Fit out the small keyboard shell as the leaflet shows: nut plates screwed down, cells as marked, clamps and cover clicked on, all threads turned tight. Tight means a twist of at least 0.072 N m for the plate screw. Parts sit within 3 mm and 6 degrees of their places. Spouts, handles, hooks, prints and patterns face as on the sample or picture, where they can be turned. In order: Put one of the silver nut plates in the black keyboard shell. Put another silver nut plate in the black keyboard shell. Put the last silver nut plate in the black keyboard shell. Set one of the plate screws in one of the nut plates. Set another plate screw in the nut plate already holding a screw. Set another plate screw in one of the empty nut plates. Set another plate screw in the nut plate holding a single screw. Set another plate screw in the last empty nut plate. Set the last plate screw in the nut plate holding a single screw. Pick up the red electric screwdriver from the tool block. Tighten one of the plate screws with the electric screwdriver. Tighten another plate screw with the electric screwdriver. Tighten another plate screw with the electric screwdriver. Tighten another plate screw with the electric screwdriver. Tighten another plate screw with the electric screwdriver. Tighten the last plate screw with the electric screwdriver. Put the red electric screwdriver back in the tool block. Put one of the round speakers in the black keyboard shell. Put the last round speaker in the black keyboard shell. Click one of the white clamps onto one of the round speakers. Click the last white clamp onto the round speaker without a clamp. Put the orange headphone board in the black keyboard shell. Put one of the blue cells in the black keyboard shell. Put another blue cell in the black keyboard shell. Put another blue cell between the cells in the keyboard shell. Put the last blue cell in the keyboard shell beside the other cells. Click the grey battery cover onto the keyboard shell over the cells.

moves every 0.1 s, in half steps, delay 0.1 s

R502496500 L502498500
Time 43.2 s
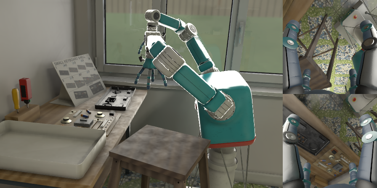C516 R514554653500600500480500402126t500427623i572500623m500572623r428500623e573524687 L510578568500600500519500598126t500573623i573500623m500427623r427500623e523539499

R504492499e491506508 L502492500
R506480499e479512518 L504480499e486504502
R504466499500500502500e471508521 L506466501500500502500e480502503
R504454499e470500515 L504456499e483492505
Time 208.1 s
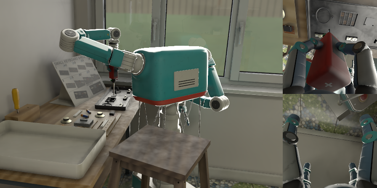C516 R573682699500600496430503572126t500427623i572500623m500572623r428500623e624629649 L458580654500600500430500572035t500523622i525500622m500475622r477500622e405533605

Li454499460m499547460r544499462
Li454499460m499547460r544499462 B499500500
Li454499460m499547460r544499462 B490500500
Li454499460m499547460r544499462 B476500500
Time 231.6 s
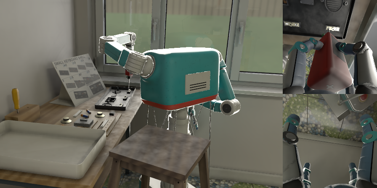C516 R585682683500600496430503572126t500427623i572500623m500572623r428500623e636629633 L479589717500600503430498571035t500523622i525500621m500475622r477500622e449543651

hold
hold
hold
hold
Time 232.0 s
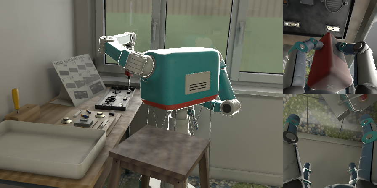C516 R585682683500600496430503572126t500427623i572500623m500572623r428500623e636629633 L479589717500600503430498571035t500523622i525500621m500475622r477500622e449543651

hold
hold
hold
hold
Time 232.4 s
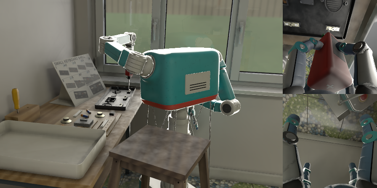C516 R585682683500600496430503572126t500427623i572500623m500572623r428500623e636629633 L479589717500600503430498571035t500523622i525500622m500475622r477500622e449543651

hold
hold
hold
hold
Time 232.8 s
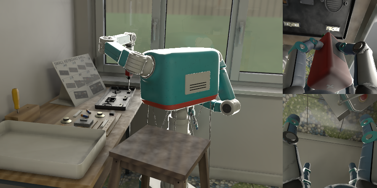C516 R585682683500600496430503572126t500427623i572500623m500572623r428500623e636629633 L479590717500600503430498571035t500523622i525500622m500475622r477500622e449543651

hold
hold
hold
hold
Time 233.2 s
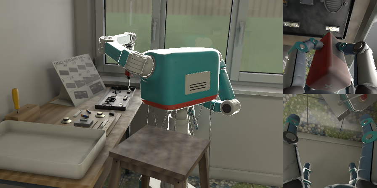C516 R585682683500600496430503572126t500427623i572500623m500572623r428500623e636629633 L479590718500600503430498571035t500523622i525500622m500475622r477500621e449543651

hold
hold
hold
hold
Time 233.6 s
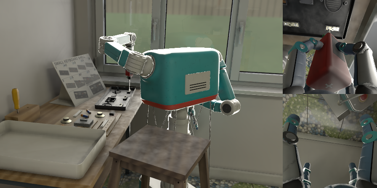C516 R585682683500600496430503572126t500427623i572500623m500572623r428500623e636629633 L479590718501600503430498571035t500523622i525500622m500475622r477500621e449543651

hold
hold
hold
hold
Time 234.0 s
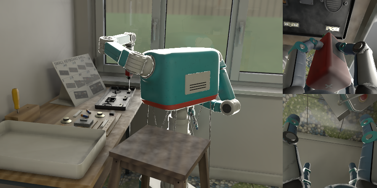C516 R585682683500600496430503572126t500427623i572500623m500572623r428500623e636629633 L479590718501600503430498571035t500523622i525500622m500475622r477500621e449543651

hold
hold
L498514498498496500500
L498512498498492500500
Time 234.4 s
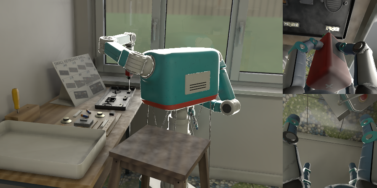C516 R585682683500600496430503572126t500427623i572500623m500572623r428500623e636629633 L479590717501600503430498571035t500523622i525500622m500475622r477500621e449543651

L498508500498490500500
L498506500498490500500
L498500498
L500494498500496500500
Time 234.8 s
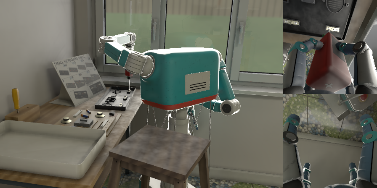C516 R585682683500600496430503572126t500427623i572500623m500572623r428500623e636629633 L479589718501600503426499567035t500523622i525500622m500475622r477500622e449543651

L500486500
L502474500500502502500
L502468502498510502500
L502470502498516502500
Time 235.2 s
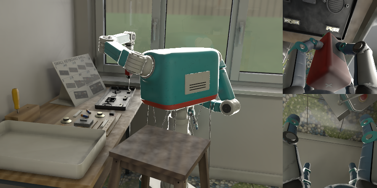C516 R585682683500600496430503572126t500427623i572500623m500572623r428500623e636629633 L479587718500600503425498566035t500523622i525500622m500475622r477500622e449542651

L502482502498512500500
hold
hold
hold
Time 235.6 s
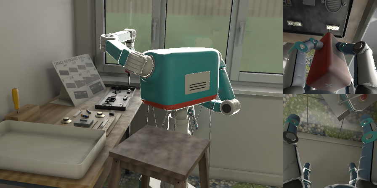C516 R585682683500600496430503572126t500427623i572500623m500572623r428500623e636629633 L479584718500600501430499572035t500523622i525500622m500475622r477500622e451540652

L502510498
L503522495
L501522496
L502512498
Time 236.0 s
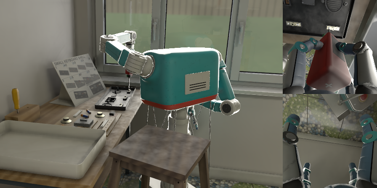C516 R585682683500600496430503572126t500427623i572500623m500572623r428500623e636629633 L479587718500600501430499572035t500523622i525500622m500475622r477500622e451542652

L502508498
L502506498
L500506500
L502506500
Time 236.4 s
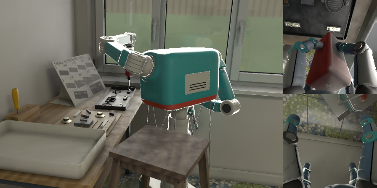C516 R585682683500600496430503572126t500427623i572500623m500572623r428500623e636629633 L479590718500600501430499572035t500523622i525500622m500475622r477500622e450543652

L502510498
L500514498
hold
hold
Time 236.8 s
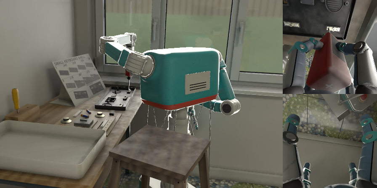C516 R585682683500600496430503572126t500427623i572500623m500572623r428500623e636629633 L479590718500600502430498571035t500523622i525500622m500475622r477500622e450543652

hold
hold
hold
hold
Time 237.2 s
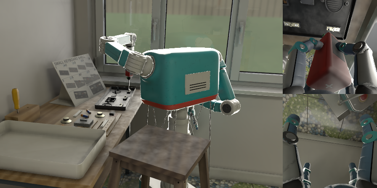C516 R585682683500600496430503572126t500427623i572500623m500572623r428500623e636629633 L479590718500600502430498571035t500523622i525500622m500475622r477500622e450543652

hold
hold
hold
hold
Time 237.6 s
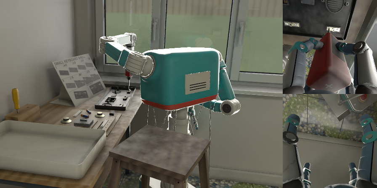C516 R585682683500600496430503572126t500427623i572500623m500572623r428500623e636629633 L479590717500600502429498570035t500523622i525500622m500475622r477500621e450543652

hold
hold
hold
L502512500
hold
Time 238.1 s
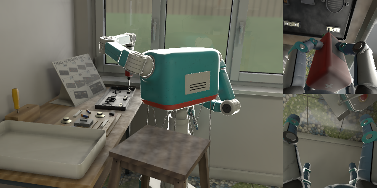C516 R585682683500600496430503572126t500427623i572500623m500572623r428500623e636629633 L479590718500600502429498570035t500523622i525500622m500475622r477500622e450544652

hold
hold
hold
hold
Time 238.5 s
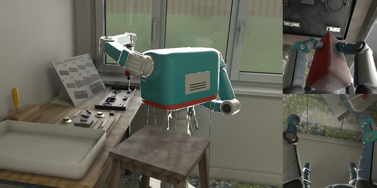C516 R585682683500600496430503572126t500427623i572500623m500572623r428500623e636629633 L479590718500600502429498571035t500523622i525500622m500475622r477500622e450544652

hold
hold
hold
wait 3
L500508500500498500500
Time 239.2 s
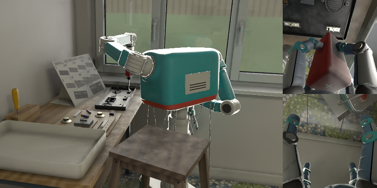C516 R585682683500600496430503572126t500427623i572500623m500572623r428500623e636629633 L479590718500600502430498571035t500523622i525500622m500475622r477500622e450543652

L500506500500494500500
L500504500498492500500
L500500498498492500500
L500496498500494500500
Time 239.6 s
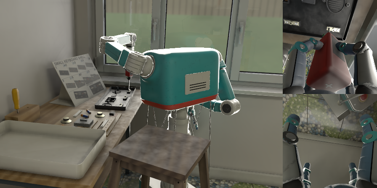C516 R585682683500600496430503572126t500427623i572500623m500572623r428500623e636629633 L479590718499600501426499567035t500523622i525500622m500475622r477500622e450543652

L500490498500494500500
L500480500
L502470502500502500500
L504468513500510500500
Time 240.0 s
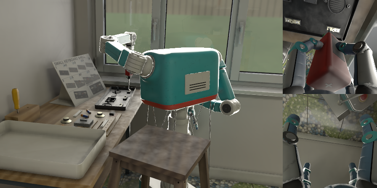C516 R585682683500600496430503572126t500427623i572500623m500572623r428500623e636629633 L479588718499600501424499565035t500523622i525500622m500475622r477500622e450542652

L505468528500516498500
L504480538502512500500
L504492538
L502498522
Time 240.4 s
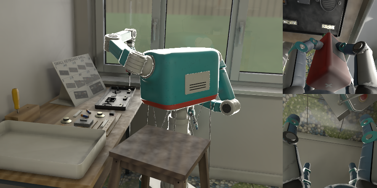C516 R585682683500600496430503572126t500427623i572500623m500572623r428500623e636629633 L480584725500600502430499571035t500523622i525500622m500475622r477500622e459541656

L501496506
hold
hold
L502510500
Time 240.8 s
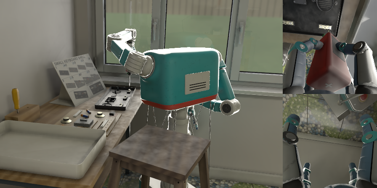C516 R585682683500600496430503572126t500427623i572500623m500572623r428500623e636629633 L480584726500600502430499571035t500523622i525500622m500475622r477500622e460541657

L502522498500502498500
L502522498
L502512498
L502508498
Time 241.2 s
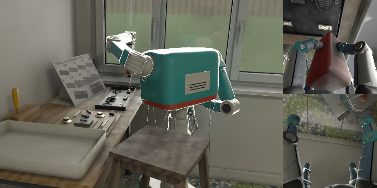C516 R585682683500600496430503572126t500427623i572500623m500572623r428500623e636629633 L480589726501600501430500572035t500523622i525500622m500475622r477500622e459543657

L500506498
L500508498
L502512500
L500516500
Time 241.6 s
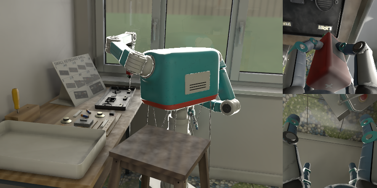C516 R585682683500600496430503572126t500427623i572500623m500572623r428500623e636629633 L480589726501600502430499572035t500523622i525500622m500475622r477500622e458544657

L500518500
hold
hold
L500518498
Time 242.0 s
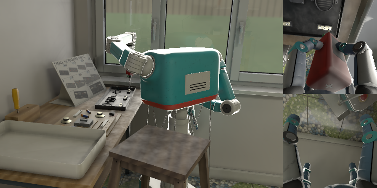C516 R585682683500600496430503572126t500427623i572500623m500572623r428500623e636629633 L480589726501600502430499572035t500523622i525500622m500475622r477500621e458544657

hold
L500518500
hold
hold
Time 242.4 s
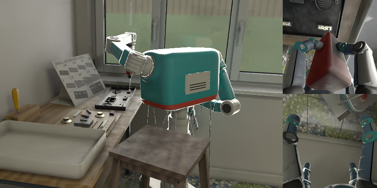C516 R585682683500600496430503572126t500427623i572500623m500572623r428500623e636629633 L480590726501600502430499572035t500523622i525500622m500475622r477500622e458544657

hold
hold
hold
hold
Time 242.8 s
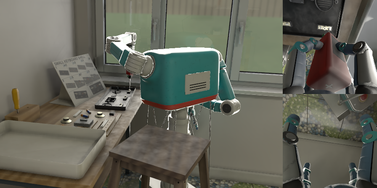C516 R585682683500600496430503572126t500427623i572500623m500572623r428500623e636629633 L480590726501600502430499572035t500523622i525500622m500475622r477500622e458544657

hold
hold
hold
hold
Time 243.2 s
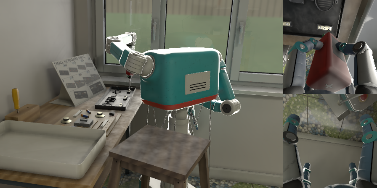C516 R585682683500600496430503572126t500427623i572500623m500572623r428500623e636629633 L480590726501600502430499572035t500523622i525500622m500475622r477500622e458544657

hold
hold
hold
hold
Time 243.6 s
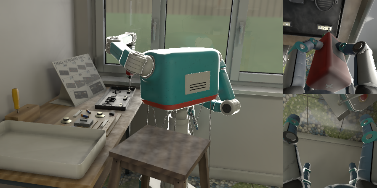C516 R585682683500600496430503572126t500427623i572500623m500572623r428500623e636629633 L480590726501600502430499572035t500523622i525500622m500475622r477500622e458544657

hold
hold
hold
hold
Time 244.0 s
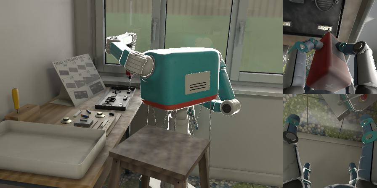C516 R585682683500600496430503572126t500427623i572500623m500572623r428500623e636629633 L480590726501600502430499571035t500523622i525500622m500475622r477500622e458544657

hold
L502512500500502500500
hold
hold
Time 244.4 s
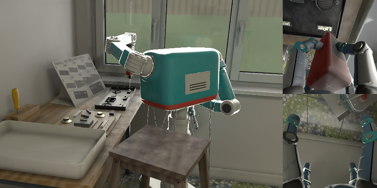C516 R585682683500600496430503572126t500427623i572500623m500572623r428500623e636629633 L480590726500600502429498570035t500523622i525500622m500475622r477500622e458544657

L502508500498500500500
L502506500498496500500
L502502500500496500500
L500500498500496500500
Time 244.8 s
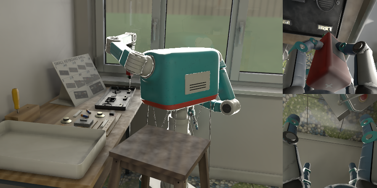C516 R585682683500600496430503572126t500427623i572500623m500572623r428500623e636629633 L480590726500600502427499568035t500523622i525500622m500475622r477500622e458544657

L500494498500494500500
L500490500
L500480500500498500500
L502470498500502500500
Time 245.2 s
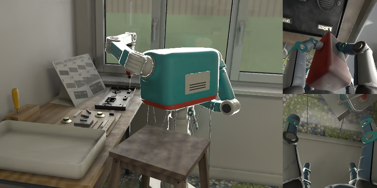C516 R585682683500600496430503572126t500427623i572500623m500572623r428500623e636629633 L480589726500600502424499566035t500523622i525500622m500475622r477500622e458544657

L503456493498508500500
L501446484498514500500
L504456451498516500500
L506476416500512500500
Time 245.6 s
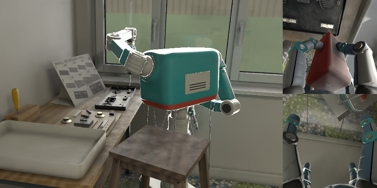C516 R585682683500600496430503572126t500427623i572500623m500572623r428500623e636629633 L481580721500600501430500572035t500523622i525500622m500475622r477500622e456538654

L506492395500510498500
L510496391500508498500
L511498388500506500500
L511496388500506500500
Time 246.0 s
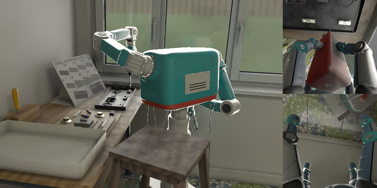C516 R585682683500600496430503572126t500427623i572500623m500572623r428500623e636629633 L482579698500600501435499576035t500523622i525500622m500475622r477500622e439537641

L509496389498508498500
L509498389498508498500
L510498391500508498500
L510498391500506498500
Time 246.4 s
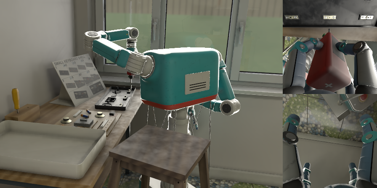C516 R585682683500600496430503572126t500427623i572500623m500572623r428500623e636629633 L484580678500600501439499579035t500523622i525500622m500475622r477500622e431536632

L508498393498506498500
L509496399500506498500
L507496422500506500500
L505498444
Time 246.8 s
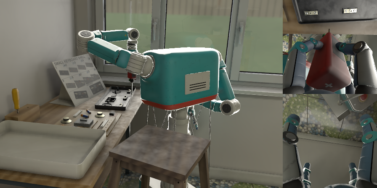C516 R585682683500600496430503572126t500427623i572500623m500572623r428500623e636629633 L485580656501600502443499582035t500523622i525500622m500475622r477500622e424535620

L505498473
L503496491
hold
hold
hold
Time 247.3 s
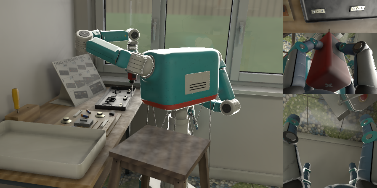C516 R585682683500600496430503572126t500427623i572500623m500572623r428500623e636629633 L486580651501600502444499583035t500523622i525500622m500475622r477500622e423534616

B503500508
B508500524
B513501543
R498498500 L498498498 B517501557
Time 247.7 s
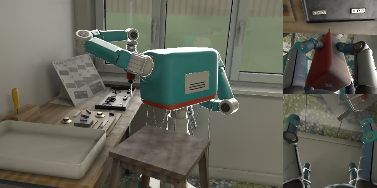C516 R581682686500600496428503569126t500427623i572500623m500572623r428500623e634629636 L483580650501600502441499580035t500523622i525500622m500475622r477500622e422534614

B520502563
B521504562
B519505554
B515506537
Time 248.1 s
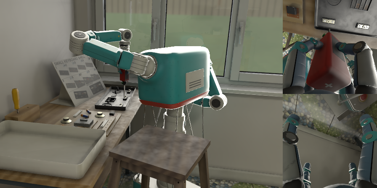C516 R560682698501600496414503551126t500427623i572500623m500572623r428500623e621629663 L472580641500600502424499565035t500523622i525500622m500475622r477500622e420534591

B509508516
R502498500 L502494502
hold
hold
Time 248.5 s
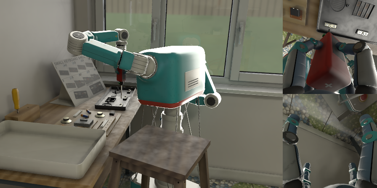C516 R556682700502600496413503549126t500427623i572500623m500572623r428500623e618629667 L470580641500600502422499563035t500523622i525500622m500475622r477500622e420534589

hold
hold
L502496498
hold
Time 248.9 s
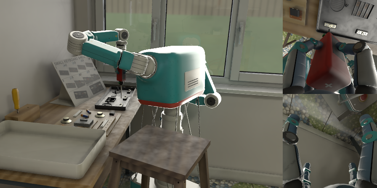C516 R556682700501600496413503549126t500427623i572500623m500572623r428500623e618629667 L470580641500600502423499563035t500523622i525500622m500475622r477500622e419534590

hold
L499504494 B500500500
L498512488
L494514491
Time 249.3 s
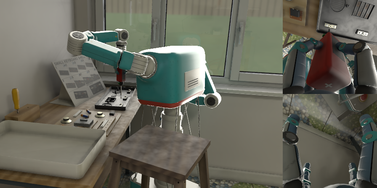C516 R555682701501600496413503549126t500427623i572500623m500572623r428500623e618629667 L469581641500600502423499563035t500523622i525500622m500475622r477500622e419535590

L500510490
L503504491500500500500
hold
hold
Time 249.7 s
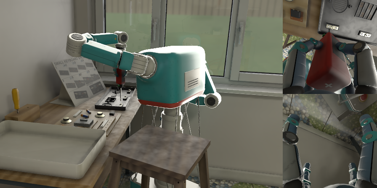C516 R556682700501600496413503549126t500427623i572500623m500572623r428500623e618629667 L469584639501600502423499563035t500523622i525500622m500475622r477500622e418536588

R500498500
L500498498
L497508496
L497518494
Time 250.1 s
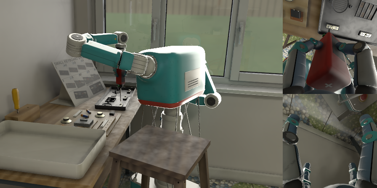C516 R556682700501600496413503549126t500427623i572500623m500572623r428500623e618629667 L469585638501600501423500563035t500523622i525500622m500475622r477500622e418537587

L497520496
L500514498
L500508500
L502506500
